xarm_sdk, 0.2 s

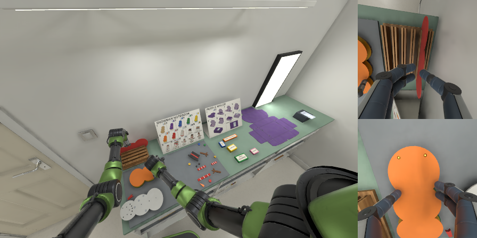R 564 70 914, 0 0 -100, -98 -20 0, 68, tips 0 -41 145, 12 43 147, -12 44 147. L 769 247 1025, 12 -6 -99, 97 22 11, 7, tips 0 13 146, 12 -12 146, -12 -11 147. Base. Camera 117 -16 1819, 72 -16 -68, -21 -98 0
right.set_servo_cartesian([564.5, 70.0, 913.9, -179.9, 0.0, -78.6])
right.set_gripper_position(456)
right.move_thumb(0.0, -41.5, 145.4)
right.move_index(11.5, 42.5, 146.6)
right.move_middle(-11.5, 43.9, 146.6)
left.set_servo_cartesian([768.6, 246.8, 1025.3, 173.9, 5.1, 102.4])
left.set_gripper_position(49)
left.move_thumb(0.0, 13.1, 145.5)
left.move_index(11.5, -11.6, 146.4)
left.move_middle(-11.5, -11.2, 147.0)
base.move(0.0, 0.0, 0.0)

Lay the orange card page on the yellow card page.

right.set_servo_cartesian([564.3, 70.0, 910.0, -179.9, 0.1, -78.6])
right.set_gripper_position(356)
right.move_thumb(0.0, -25.0, 143.3)
right.move_index(11.5, 28.0, 145.4)
right.move_middle(-11.5, 29.0, 145.3)
left.set_servo_cartesian([768.6, 246.7, 1025.3, 173.9, 5.1, 102.4])
left.set_gripper_position(52)
left.move_thumb(0.0, 13.3, 145.3)
left.move_index(11.5, -11.5, 146.7)
left.move_middle(-11.5, -11.1, 147.0)
base.move(0.1, 0.1, 0.0)
